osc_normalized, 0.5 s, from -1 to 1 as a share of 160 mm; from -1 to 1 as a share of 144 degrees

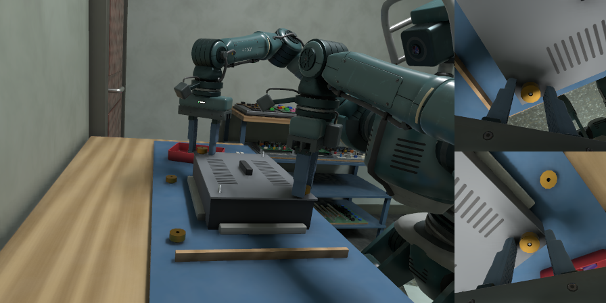R 531 -103 86, -1 -1 -100, 86 -51 0, 38. L 389 136 87, 0 0 -100, -64 -77 0, 37. Base. Camera 648 643 272, -22 -94 -24, -97 20 10

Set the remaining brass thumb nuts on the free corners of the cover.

[0.090, 0.040, 0.144, 0.001, -0.001, 0.221, 0.31, 0.262, 0.058, 0.159, 0.003, 0.002, 0.225, 0.32, 0.000, 0.000, 0.000]
